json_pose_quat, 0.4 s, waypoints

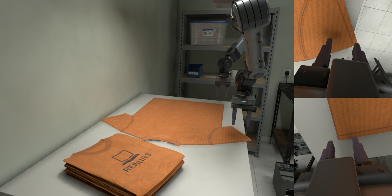R 12 -272 72, 0 0 -100, 100 -1 0, 43. L -87 220 72, 0 0 -100, -100 0 0, 49. Base. Camera -10 1310 459, 31 -91 -26, -94 -33 1
{"right": {"position": [0.012, -0.272, 0.072], "rotation": [0.000, 0.710, 0.705, -0.001], "gripper": 0.043}, "left": {"position": [-0.087, 0.220, 0.072], "rotation": [0.002, -0.706, 0.708, 0.000], "gripper": 0.049}, "base": [0.000, 0.000, 0.000]}

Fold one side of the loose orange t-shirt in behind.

{"right": {"position": [0.011, -0.270, 0.016], "rotation": [0.000, 0.708, 0.707, -0.001]}, "left": {"position": [-0.084, 0.225, 0.015]}}
